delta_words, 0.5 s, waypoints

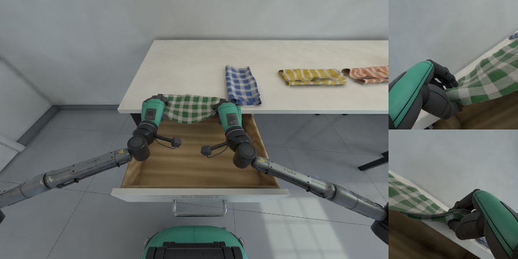R 92 359 378, -12 58 81, -9 -81 57, 0, tips 14 46 122, 24 55 127, 3 55 126, -13 48 122, -27 49 109. L -120 366 399, 8 63 78, -6 78 -62, 26, tips 16 -24 123, 21 -65 125, 4 -65 124, -12 -63 121, -27 -65 110. Base. Head 0 35. Camera 1153, 0 79 62, 100 0 0

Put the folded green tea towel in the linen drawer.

R right 0t505525486i495479490m502488495r500500500l500501500 L left 1 up 6 near 6 tipaway 0 close 18t500490499i500508499m500507500r500507500l500507500
